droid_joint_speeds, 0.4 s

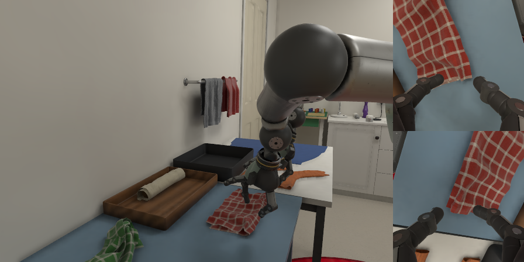R joints 91 43 -102 128 -64 -18 141, 455 -100 90, 24 24 -94, 83 44 33, 40, tips 0 -30 145, 23 103 129, 0 28 146, -23 102 129. L joints 100 50 -113 129 -56 -16 136, 457 143 91, 25 -24 -94, -83 44 -33, 40, tips 0 30 145, 23 -103 129, 0 -28 147, -23 -102 129. Torso joints 696. Camera 283 869 448, 43 -88 -19, -90 -44 0

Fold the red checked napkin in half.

[0.00, -0.01, 0.00, 0.00, -0.01, 0.01, 0.00, 0.68, 0.000, 0.000, 0.000, 0.000, 0.000, 0.000, 0.000, 0.000, 0.000, 0.000, 0.000, 0.000, 0.00, -0.02, 0.00, 0.00, -0.02, 0.01, 0.02, 0.68, 0.000, 0.000, 0.000, 0.000, 0.000, 0.000, 0.000, 0.000, 0.000, 0.000, 0.000, 0.000, 0.000]
